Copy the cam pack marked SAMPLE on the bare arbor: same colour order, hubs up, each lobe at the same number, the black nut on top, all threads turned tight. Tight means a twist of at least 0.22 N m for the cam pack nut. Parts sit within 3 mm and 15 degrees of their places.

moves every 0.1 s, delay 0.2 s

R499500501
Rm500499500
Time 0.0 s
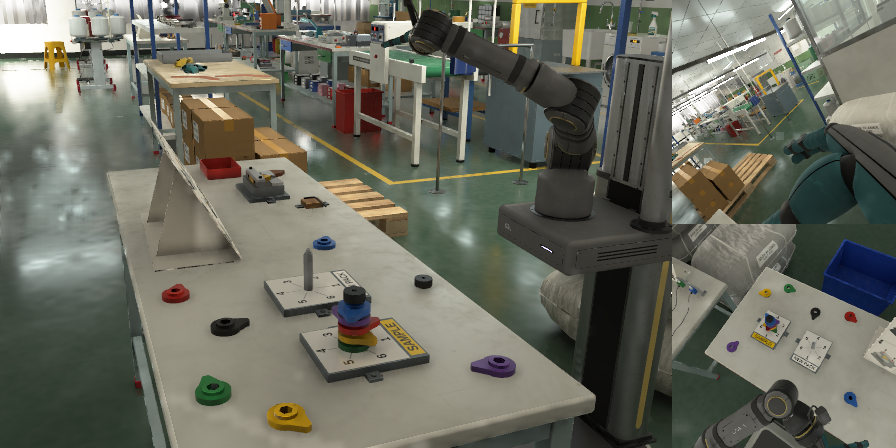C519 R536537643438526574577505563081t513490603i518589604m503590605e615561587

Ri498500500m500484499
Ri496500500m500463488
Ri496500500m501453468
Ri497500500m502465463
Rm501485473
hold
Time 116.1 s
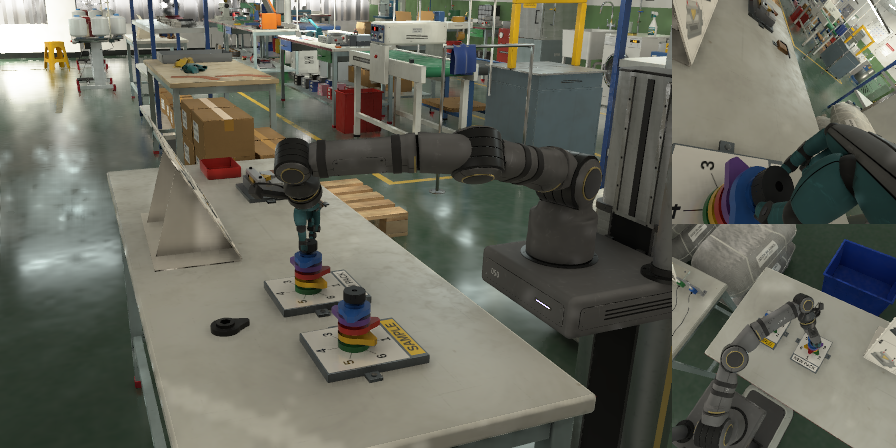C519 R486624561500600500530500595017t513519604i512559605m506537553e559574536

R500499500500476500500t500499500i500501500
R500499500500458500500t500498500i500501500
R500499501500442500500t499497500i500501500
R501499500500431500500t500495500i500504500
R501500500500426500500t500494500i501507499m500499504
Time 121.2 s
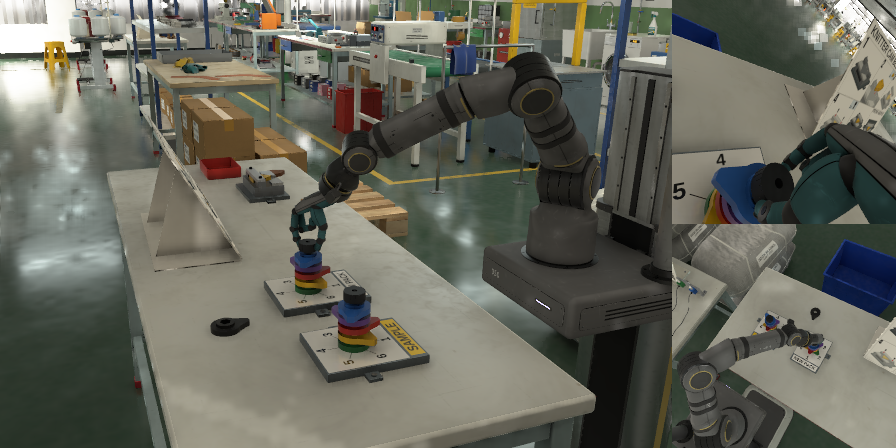C519 R486624561501600498435502576017t514518604i513559605m506537553e579553532

R499499498502570500500
R500499498502562499500
R501499499502547499500t504519496i502481495m500501499
R501499499501529498500
hold
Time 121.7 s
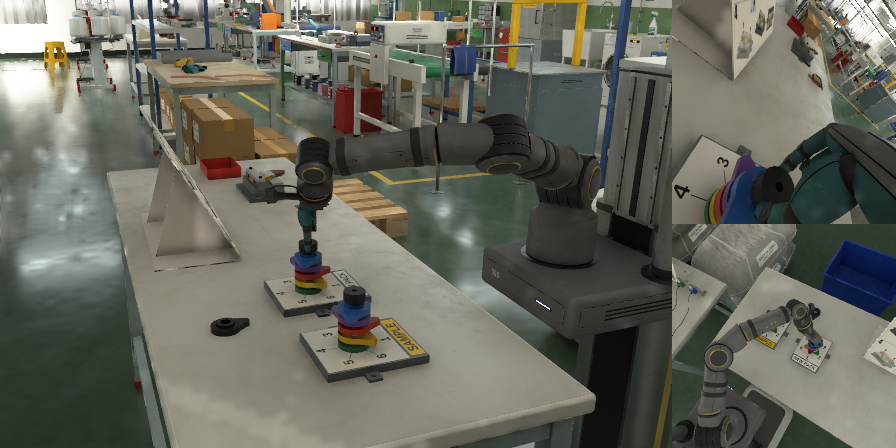C519 R486624561499600499513501599017t513519604i513560605m506537553e562572533

hold
hold
hold
R500500500500500500500
hold
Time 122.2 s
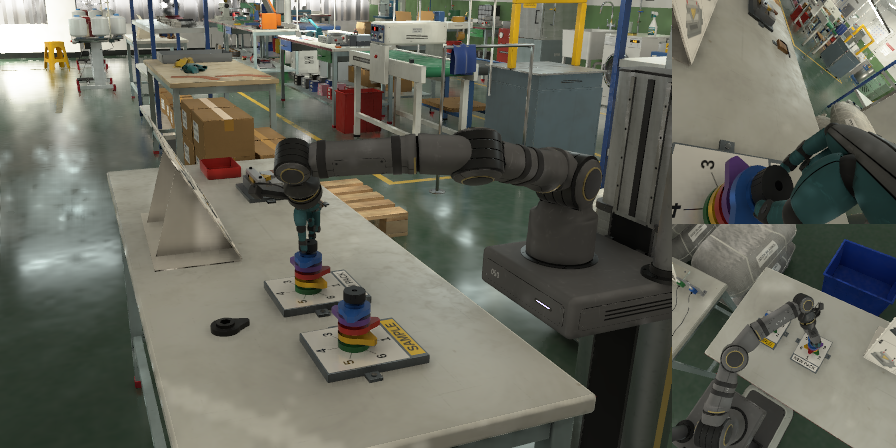C519 R486624560500600499531501595017t514519604i513560606m506538552e559575536

Rt501510498i501489497
Rt500501500i500499500
R500499500500494500500t500499500i500501500
R500499500500484500500t500498500i500501500
R500499500500469500500t500498500i500501500
R500499501500452500500t500497500i500502500
R500499501500438500500t500493500i501507500m500499503
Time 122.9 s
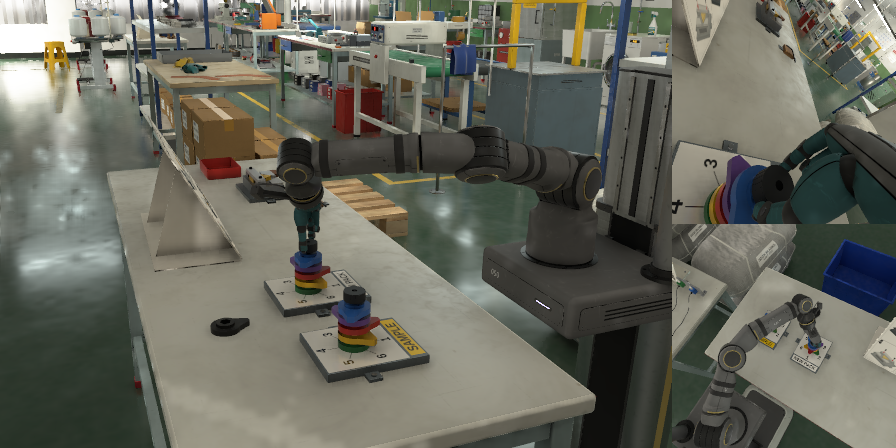C519 R486624560500600499512501599021t514517604i513563606m506538552e562572533

R501500501501430501500t499494500i500506499m500499505
R502501500501426501500i500503499
R502501500501426501500m500500505
R501502500500428500500m500500505
R501501500500433501500
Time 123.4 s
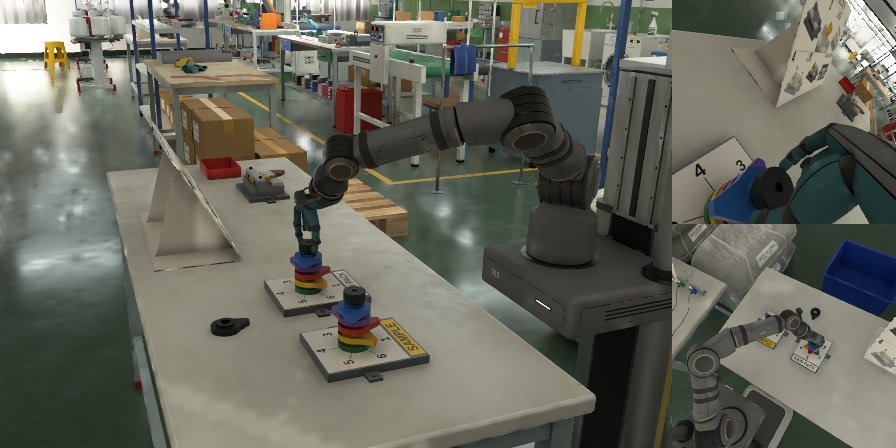C519 R486624561501600499434501575029t513511604i513568605m506537558e579553532

R500499500500437501500m500500503e500461579
R499496500500441502500e497473576
R499495501500444502500e493485571
R498495501499445502500e490495564
R498495501499440502500e485505560
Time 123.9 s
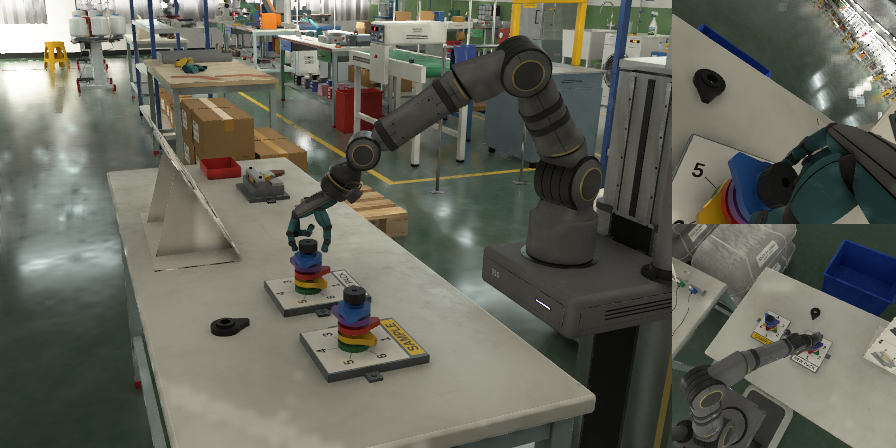C519 R486625560502600501400502500029t513510604i513568605m506537562e579538559

R497495500498434501500
R497495500497428501500
R498496500497426501500
R499497501497425501500
R499499502498427500500
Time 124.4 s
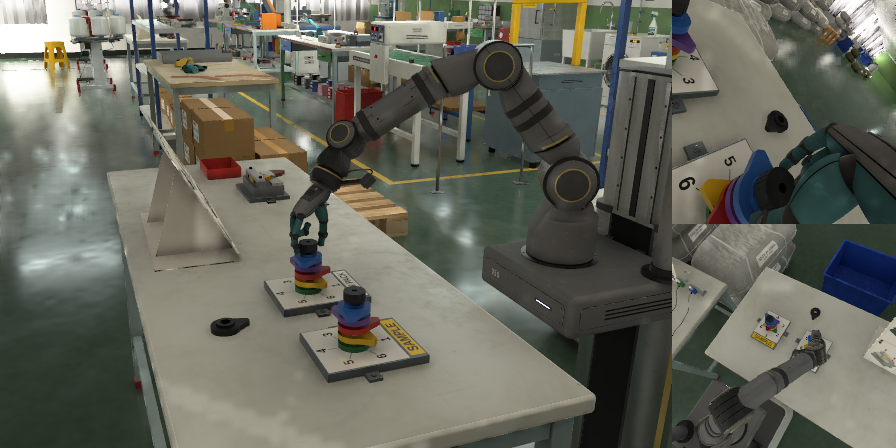C519 R486624560500600501445501417029t513510604i513568605m506537562e570543578

R500499503499435500500
R500500503499446500500
R501500502499464500500
hold
R501500501500493499500
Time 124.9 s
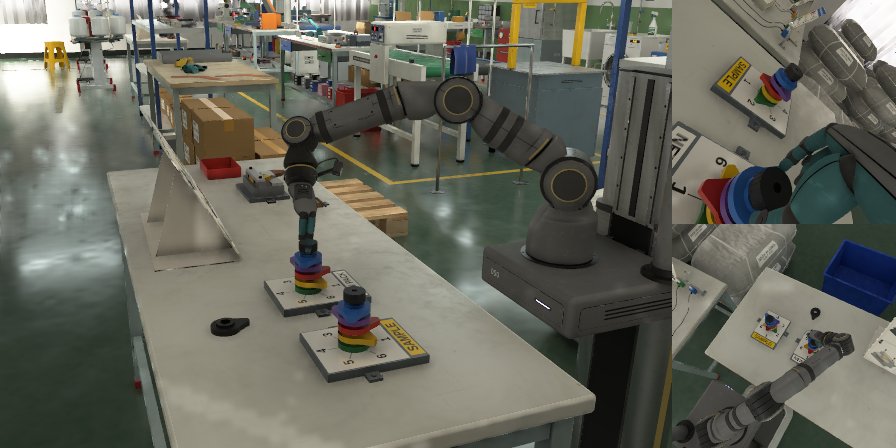C519 R486624560499600500516500401029t513510604i513568605m506537562e555562582

R501500500
hold
hold
Rt500505500i500495500
R499499500500501500500
Rt500505500i500495500
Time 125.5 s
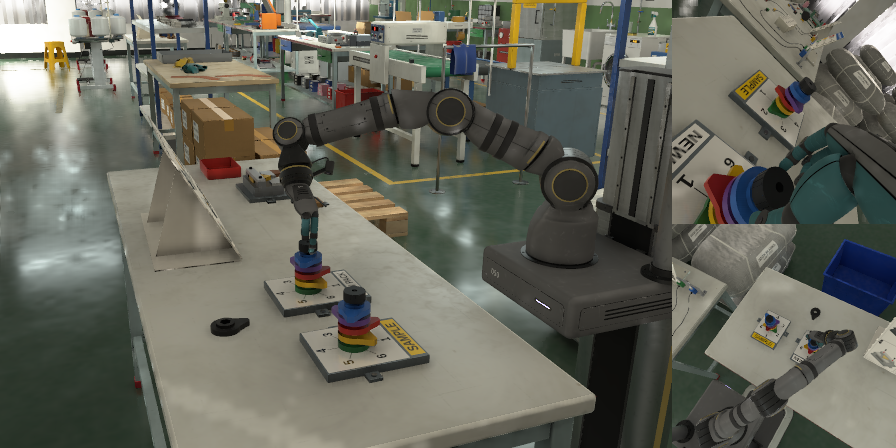C519 R486624561500600500522500402029t513511604i513568605m506537562e554564582

R499499500500502500500t500504500i500496500
R500500500t500504500i500496500
R500500500500503500500t500504500i500496500
R500500500500511500500t500499500i500496500
R500500500500522500500t500506499i500495499m500500499
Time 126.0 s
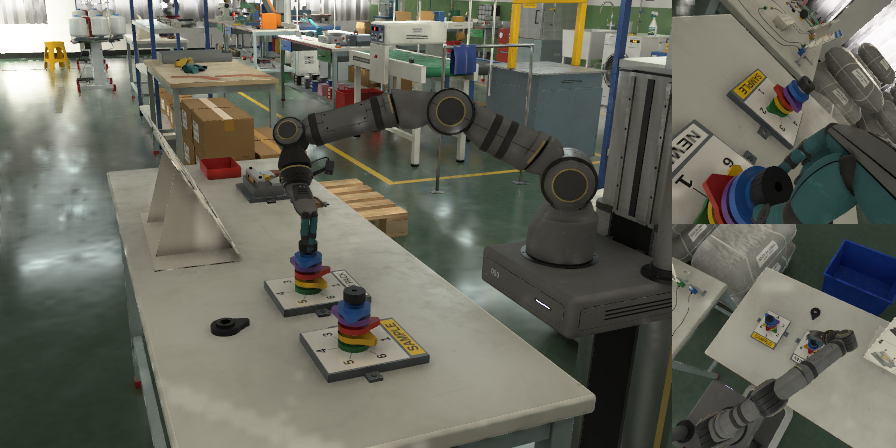C519 R486624561500600500520500402019t513517605i513561605m506537562e554564582

R500500500500540500500t501514497i501489497m500500497
R500500500500556500500t502520495i502483495
R501499501500568500500i502484496m500500497
R501499501500573500500t502520495i502484496m500500497
R501499501500574500500
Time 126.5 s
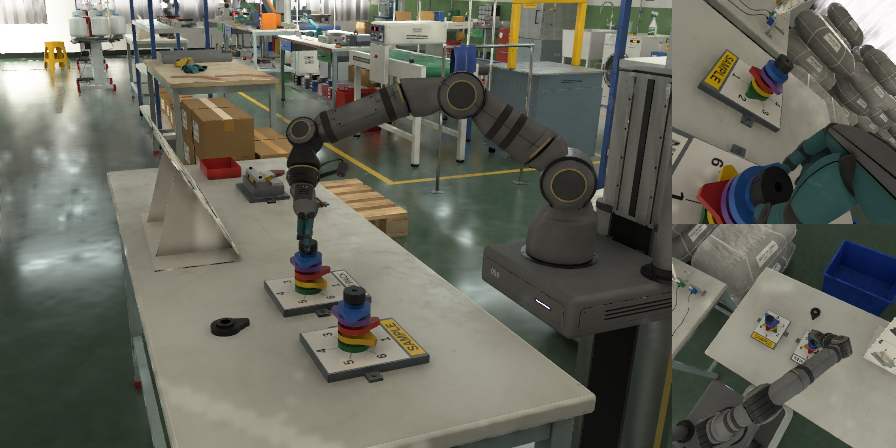C519 R486624560500600500477500403017t512517604i513558605m506537560e564550582

R501500501500573500500m500500497
R501500500500567500500
R501500500500561500500
R501500500500555500500t504518496i501482495m500500498
R500501499500553500500
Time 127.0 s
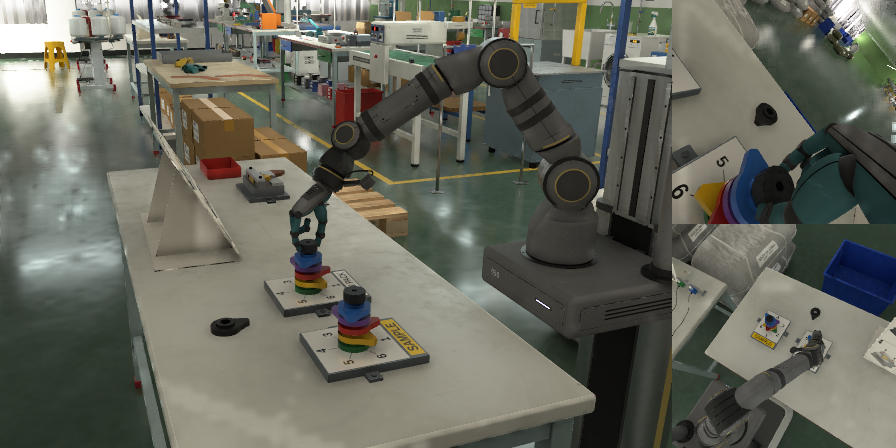C519 R486624561501600499404501472016t511520604i514560605m506537556e577538570

R500501499501553500500
R500500500502557500500t503516495m500501498
R500499500502563500500
R499498499503569500500
R499498498503573500500t499517496i503481495
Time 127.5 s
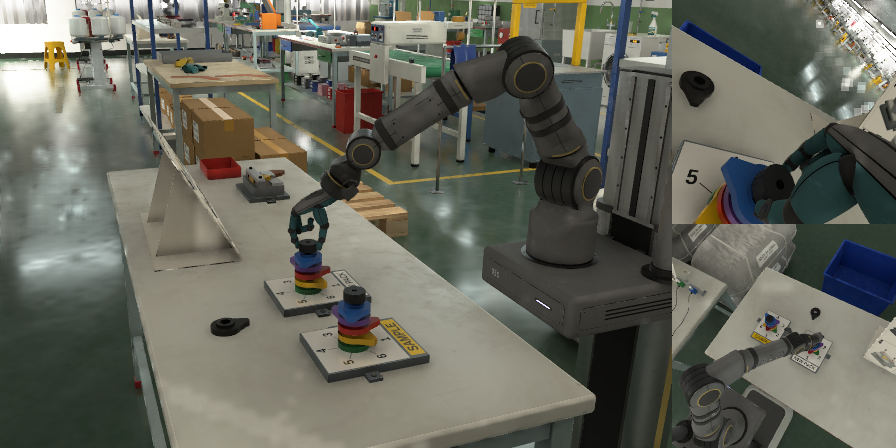C519 R486624561501600497407502538016t515520604i512560605m506537553e580543543

R499499498502574500500
R500499498502574500500
R500500498502570499500
R501500498502562498500
R501500499501547498500
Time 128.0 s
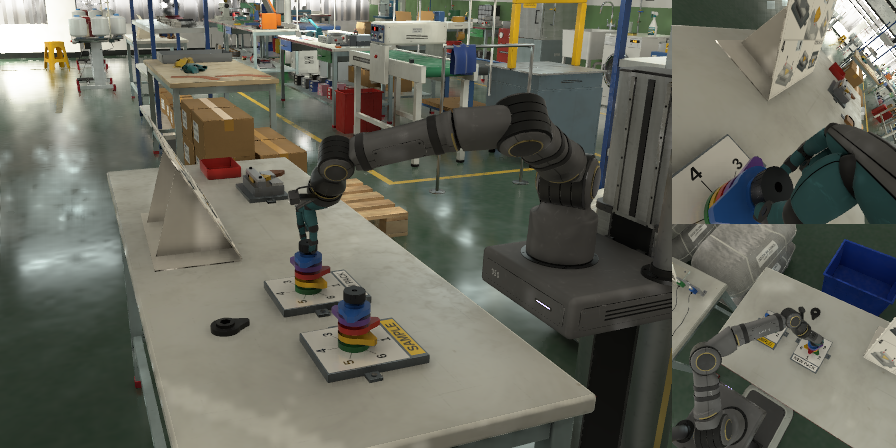C519 R486624561499600498480502598017t512518605i512559605m506538552e569566528

R502500499501529499500
R502500499500514499500
hold
hold
hold
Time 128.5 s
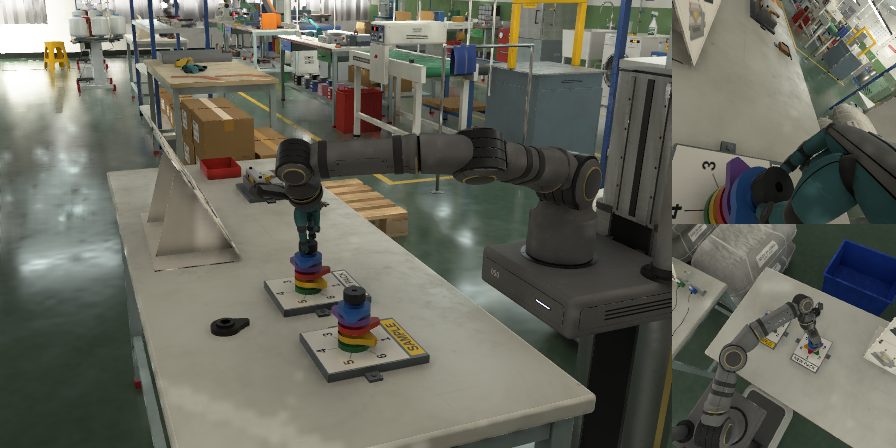C519 R486624561499600500531500595017t512519605i512559605m506538552e559575536

Rt502515496i502486496
R500499499500497499500t501506499i501494499
R500499499500488500500t500499500i500501500
R500499499500476500500
R500499500500458500500t500498500i500501500
R500500500500443500500t500497500i500501500
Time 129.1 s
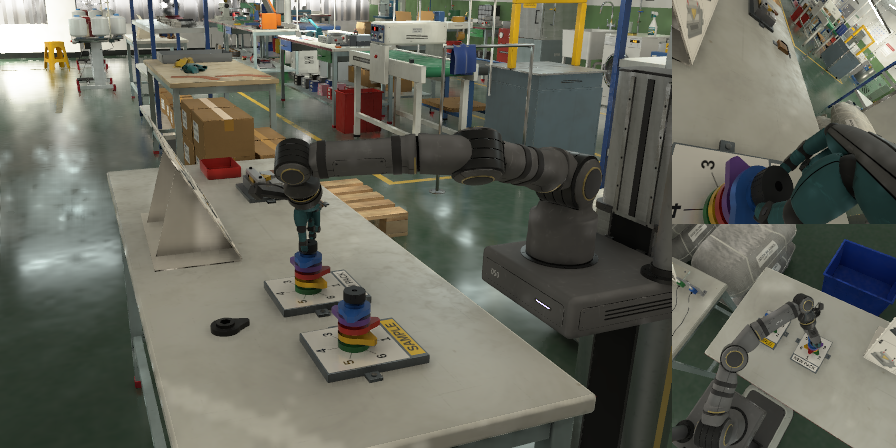C519 R486624560500600499522501597020t512518605i512562605m506538552e561573534

R501500501501432500500t500494500i500504500m500500501
R501500500501427500500t500493500i500508500m500499505
R501500501501425501500t500495500
R501501500500426501500t500498500i500502500m500500505
R501501500500430501500m500500505
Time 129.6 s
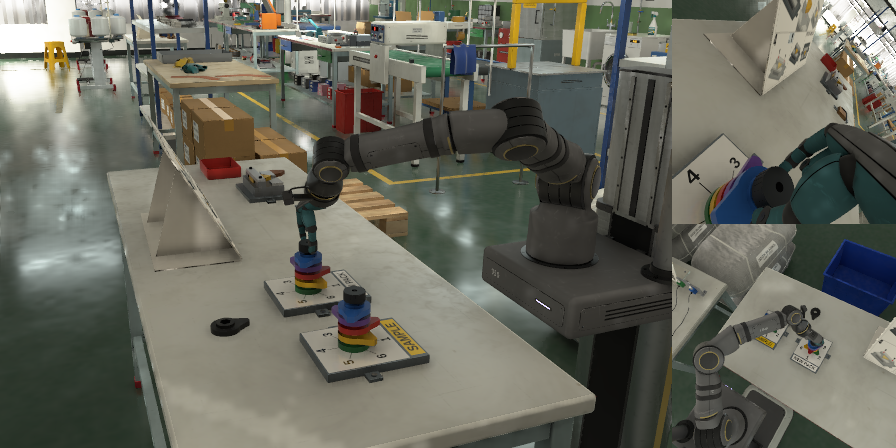C519 R486624561501600499441501581029t512511605i512569605m506537556e577555530

R501500500500435501500m500500505
R500498500500440502500e498469576
R499495500500443502500
R498494500500445502500
R498495501500442502500
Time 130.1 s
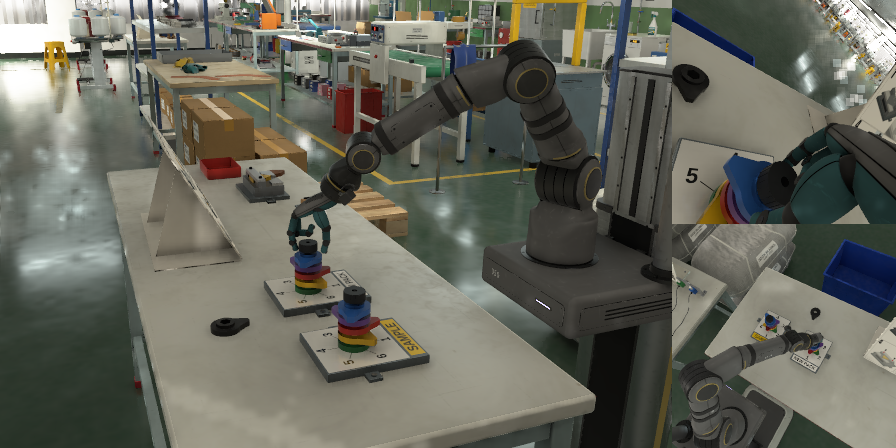C519 R486626560502600499401502514030t512510605i512568605m506537562e579538557

R498495501499436502500
R497496500498430501500
R497496500497427501500
R498497500497426501500
R499498501498425500500
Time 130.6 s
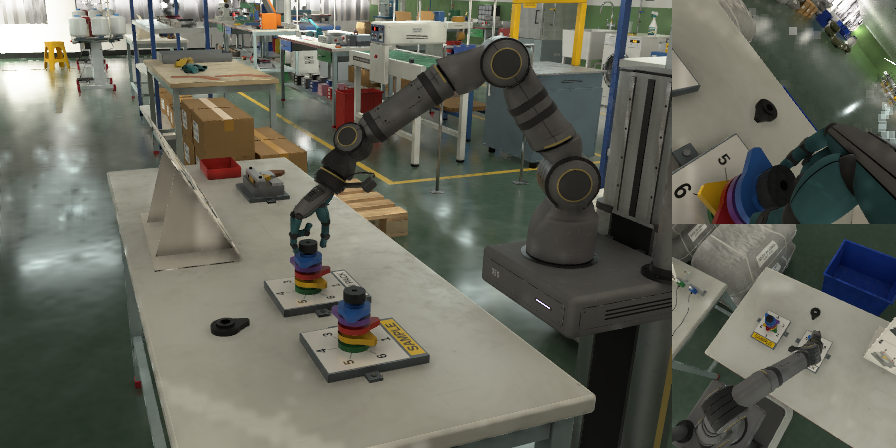C519 R486625560501600502423502436030t512510605i512568605m506537562e572542578

R500500502499431500500
R500500503499440500500
R501501503499457500500
R501500502499475499500
R501500501500489499500
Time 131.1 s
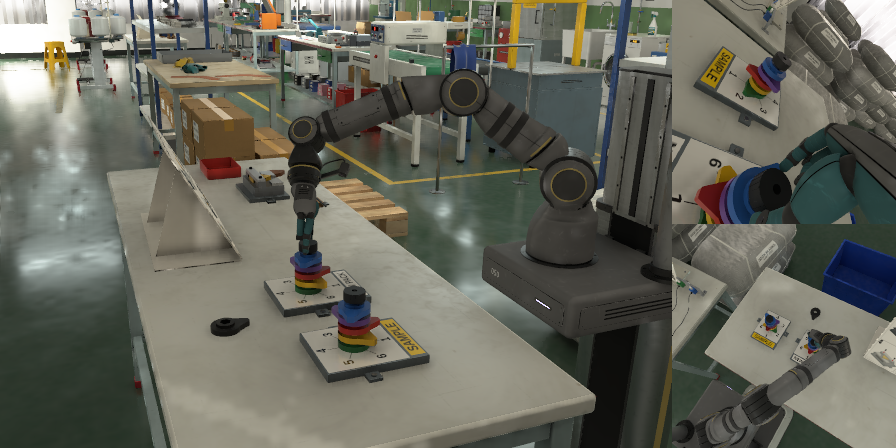C519 R486624560499600500511500401030t512510605i512568605m506537562e556561583

hold
hold
hold
Rt500503500i500497500
R500500500500501500500t500505500i500495500
Ri500495500
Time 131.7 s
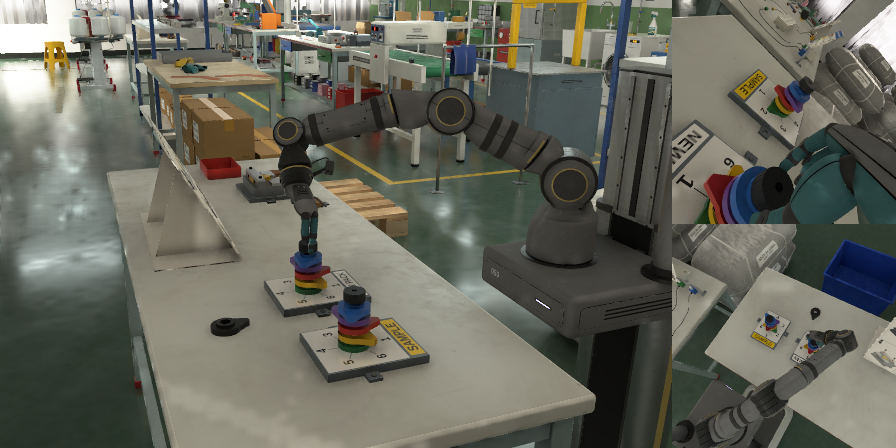C519 R486624561500600500521500402028t512512605i512567605m506537562e554564582

Rt500505500i500494500
R500499500500501500500t500505500i500494500
R500499500500503500500i500494500
R500500500500510500500t501506499i501494499
R500500500500520500500t501516496i502484496m500500498
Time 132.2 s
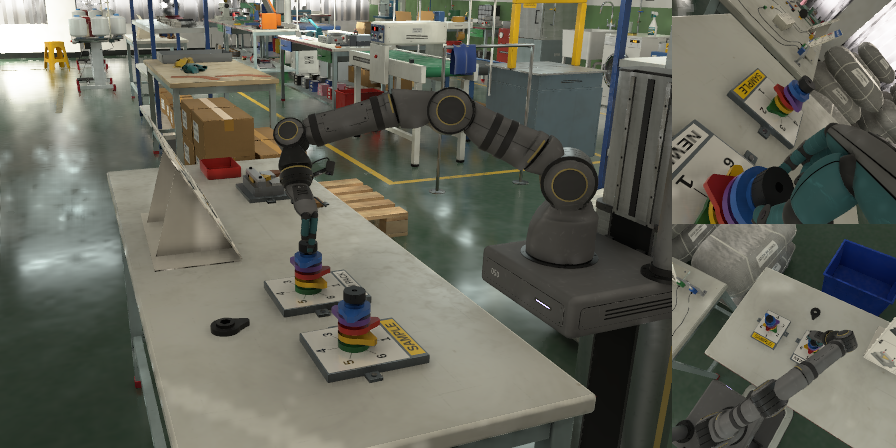C519 R486624560500600500519500402020t512516605i512561606m506537562e554564582

R500500500500537500500t503526492i504475491m500500497
R500499500500551500500t503528491i504474490e534454496
R500499500500561500500t504529490i504473489m500500497
R500499500500566500500
R500499501500567500500t507529490i503474490m500500497
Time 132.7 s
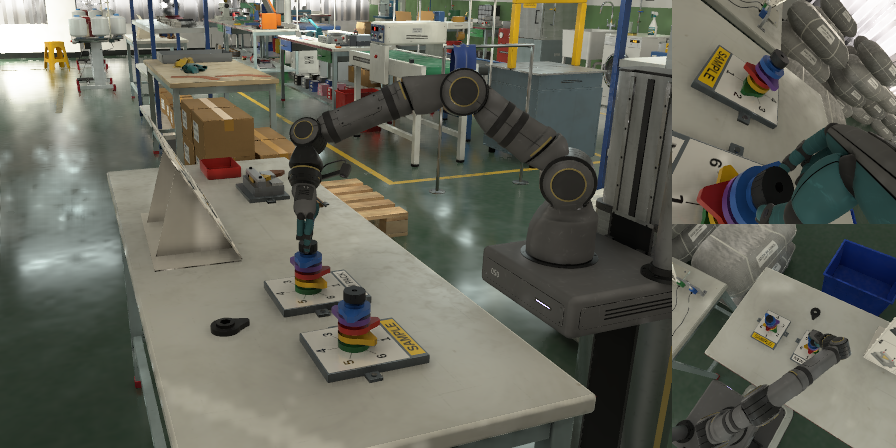C519 R486624560500600500463500407017t509518604i514558605m506537559e563551582

R500499501500567500500
R500499501500566500500
R501500501501564500500t510529490m500500498
R501500501501560500500
R501500501501556501500
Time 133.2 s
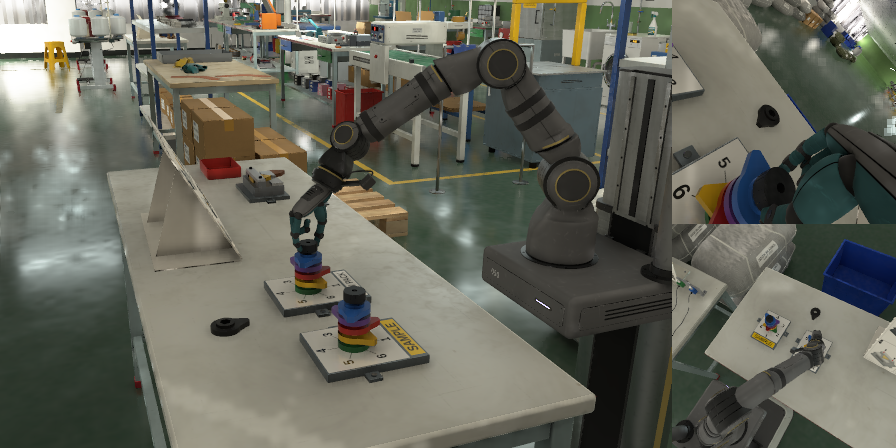C519 R486624560502600500404501471015t506520604i514559605m506537555e576538571

R501500501500555501500t513527491m500500498
R501500501501558500500e508525413
R500499501502563500500t516526491m500501498
R500497500503566500500
R500497499503568500500
